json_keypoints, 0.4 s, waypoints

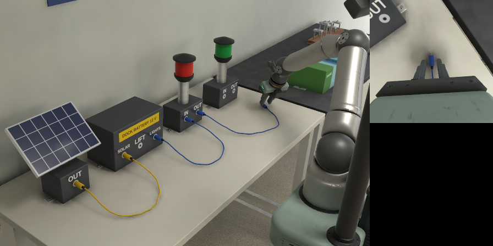R 499 -473 33, 39 -23 -89, -51 -86 0, 28. Camera -276 1196 900, 51 -71 -48, -80 -60 3
{"arm": {"points": [452.4, -445.3, 140.3, 511.5, -452.0, 33.3, 487.1, -493.4, 33.3]}}

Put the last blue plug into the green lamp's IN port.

{"arm": {"points": [458.7, -449.2, 124.2, 518.2, -456.1, 17.5, 493.9, -497.6, 17.4]}}
